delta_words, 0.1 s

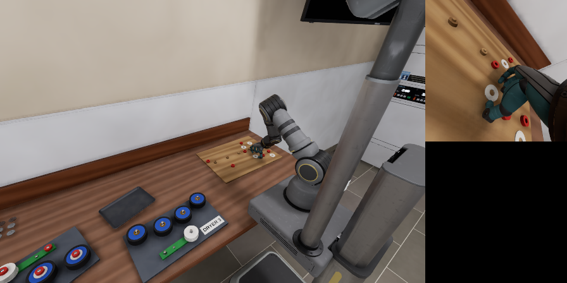R 284 703 1009, 0 100 0, -47 0 88, 30, tips 13 10 91, 13 69 91, 5 37 62. Base. Camera 1540, 1 51 86, 100 -3 0

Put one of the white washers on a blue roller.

R left 1 near 1 tipaway 0 open 1t500499501i500500501m500499500 B500500500
